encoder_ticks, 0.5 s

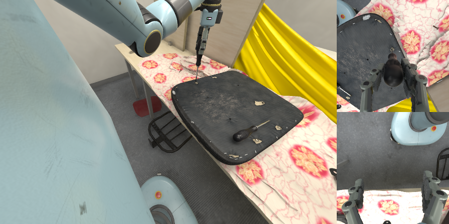R joints -25 0 132 0 -106 0, 217 -242 854, 0 0 -100, 0 100 0, 104. L joints 39 25 74 20 -113 -48, 538 434 990, 0 1 -100, 65 76 1, 33. Torso joints 544. Camera 113 63 1216, 34 52 -78, 83 -55 0
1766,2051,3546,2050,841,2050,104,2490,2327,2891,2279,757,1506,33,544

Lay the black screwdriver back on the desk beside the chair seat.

1766,2051,3547,2051,841,2050,104,2482,2328,2909,2267,757,1487,23,544
